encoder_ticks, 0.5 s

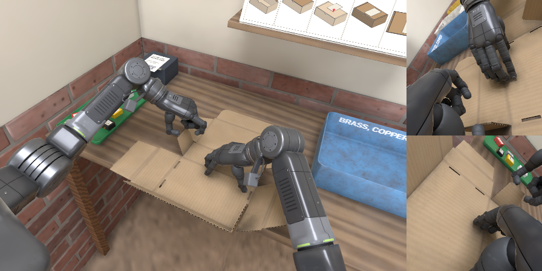R joints 71 20 -44 72 76 -81 -46, 604 -70 15, 7 2 -100, 17 98 3, 94, tips 15 -8 124, 21 101 126, 4 101 126, -13 102 121, -28 101 104. L joints 79 9 -28 44 75 -85 -60, 670 72 64, 4 -20 -98, -20 96 -21, 26, tips 17 -20 105, 16 -77 107, 6 -44 74, -10 -40 66, -22 -39 60. Torso joints 180. Base. Camera 125 -168 614, 69 24 -68, 37 -93 4
2857,2278,1546,2865,2918,1129,1530,94,15,-8,124,21,101,126,4,101,126,-13,102,121,-28,101,104,2950,2156,1729,2554,2899,1082,1362,26,17,-20,105,16,-77,107,6,-44,74,-10,-40,66,-22,-39,60,180,0,0,2048

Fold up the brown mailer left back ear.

2853,2273,1537,2853,2911,1129,1527,78,15,4,127,21,98,127,4,99,126,-13,102,121,-28,102,104,2901,2111,1758,2571,2902,1179,1377,29,17,-16,106,16,-77,107,6,-43,74,-10,-40,66,-22,-39,60,179,0,0,2048
